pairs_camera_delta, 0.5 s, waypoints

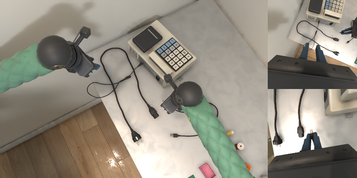R 139 58 967, -21 19 96, 70 -65 29, 11. L -141 -89 801, 32 3 95, 65 72 -24, 24. Camera 1005, 0 -31 -95

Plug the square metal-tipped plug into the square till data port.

R: position x=-44 y=-36 z=+14 rotation rx=+0.4 ry=+16.7 rz=+29.9 grip=-11 | L: position x=+0 y=+0 z=+0
